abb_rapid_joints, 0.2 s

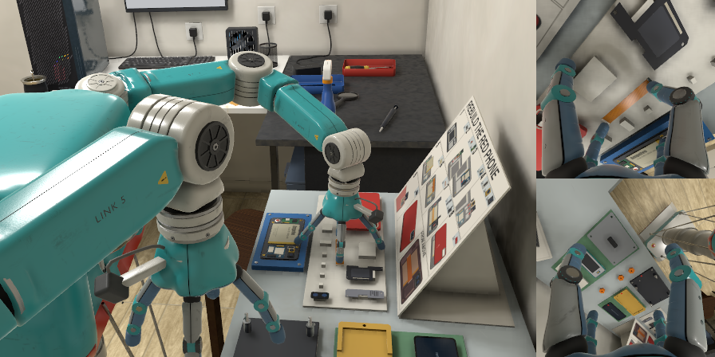R joints 103 95 -70 127 121 -98 -33, 316 -329 285, 0 0 -100, 0 100 0, 126, tips 0 -73 123, 72 0 123, 0 72 123, -72 0 123. L joints 81 51 -86 88 -87 76 -42, 499 227 23, -5 0 -100, -8 -100 0, 77, tips 0 45 123, 83 0 118, 0 -44 123, -85 0 117. Torso joints 410. Base. Camera 410 -782 687, -4 89 -45, 100 2 -5
T_ROB_R: MoveAbsJ [102.6,95.1,-70.1,127.1,121.2,-98.1,-33.0], vmax, fine, tool0;
T_ROB_R: g_MoveTo 126.1;
T_ROB_R: Set_thumb [0.0,-72.6,123.2];
T_ROB_R: Set_index [72.4,0.0,123.3];
T_ROB_R: Set_middle [0.0,72.4,123.3];
T_ROB_R: Set_ring [-72.4,0.0,123.3];
T_ROB_L: MoveAbsJ [80.7,50.6,-85.6,88.1,-86.9,75.9,-41.7], vmax, fine, tool0;
T_ROB_L: g_MoveTo 76.5;
T_ROB_L: Set_thumb [0.0,45.5,123.2];
T_ROB_L: Set_index [83.2,0.0,117.8];
T_ROB_L: Set_middle [0.0,-44.5,122.7];
T_ROB_L: Set_ring [-85.1,0.0,117.4];
Set_torso [410.4];
Set_base [0.0,0.0,0.0];

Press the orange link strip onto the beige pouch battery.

T_ROB_R: MoveAbsJ [102.3,95.1,-70.3,127.4,121.0,-97.7,-33.0], vmax, fine, tool0;
T_ROB_L: MoveAbsJ [82.5,52.4,-86.3,90.5,-85.5,76.2,-40.9], vmax, fine, tool0;
T_ROB_L: g_MoveTo 63.9;
T_ROB_L: Set_thumb [0.0,39.7,123.1];
T_ROB_L: Set_index [82.7,0.0,117.6];
T_ROB_L: Set_middle [0.0,-37.3,122.7];
T_ROB_L: Set_ring [-88.9,0.0,114.2];
Set_torso [412.8];
